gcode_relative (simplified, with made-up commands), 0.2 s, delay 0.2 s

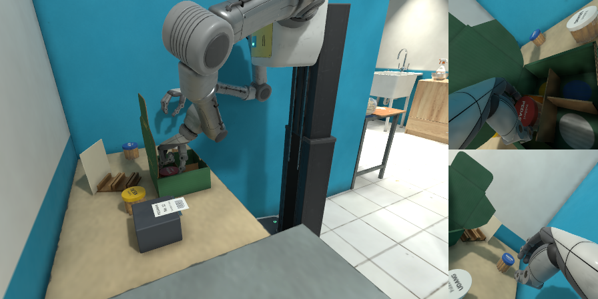R 482 -249 198, 45 12 -88, 85 23 47, 22, tips 15 31 134, 25 70 135, 7 70 135, -11 70 131. L 488 141 78, 12 19 -97, -88 47 -2, 37, tips 14 -22 134, 17 -101 136, 7 -48 68, -11 -46 60. Base. Camera 454 915 467, -18 -91 -38, -98 21 -2

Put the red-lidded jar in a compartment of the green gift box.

T1 G91 G1 X0.0 Y0.0 Z0.0 A0.0 B0.0 C0.0 S22.4
T2 G91 G1 X-0.2 Y0.0 Z-0.6 A0.0 B0.0 C0.0 S21.9
T2 M100 (thumb) 0.0 0.0 -0.9
